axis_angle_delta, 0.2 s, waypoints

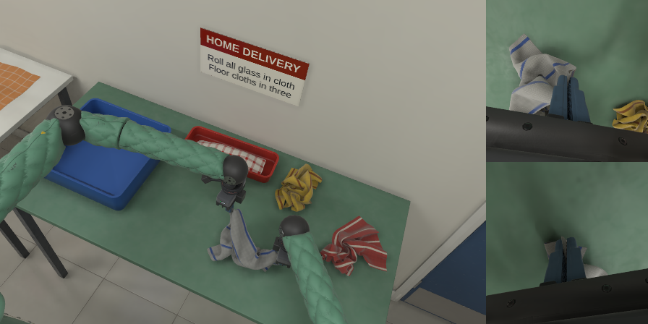R 729 -408 920, 1 0 -100, -99 -16 -1, 3. L 770 -175 1004, 0 1 -100, 100 0 0, 3. Camera 115 -472 2140, 58 24 -78, 47 -88 8

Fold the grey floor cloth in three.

right position: 0.4 0.6 4.0; rotation: 0.04 0.02 -1.00 2.4; gripper: 0.3
left position: 0.0 1.2 3.0; rotation: 0.54 0.78 0.33 0.2; gripper: 0.3
